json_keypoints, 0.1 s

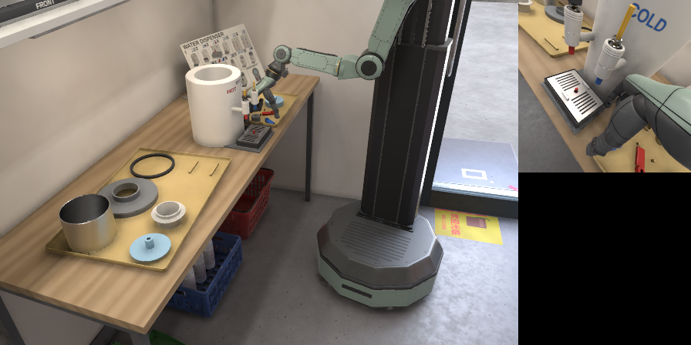R 247 -482 858, 11 20 -97, 56 -82 -10, 72, tips 19 -5 149, 19 118 150, 8 53 90, -13 48 79. Base. Camera 1676 371 1683, -71 -44 -55, -50 86 -4
{"arm": {"points": [233.8, -506.0, 974.7, 221.8, -444.5, 862.6, 272.8, -519.9, 853.1], "thumb": [19.1, -5.3, 148.8], "index": [19.0, 117.8, 150.0], "middle": [8.1, 52.8, 89.6], "ring": [-13.3, 48.5, 79.5]}, "base": [0.0, 0.0, 0.000]}

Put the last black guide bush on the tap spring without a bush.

{"arm": {"points": [236.2, -505.5, 976.2, 216.5, -447.8, 863.1, 273.1, -519.3, 854.0], "thumb": [19.8, -5.3, 148.8], "index": [18.9, 117.6, 150.0], "middle": [8.1, 52.8, 89.7], "ring": [-13.3, 48.5, 79.6]}, "base": [-0.2, 0.0, 0.000]}
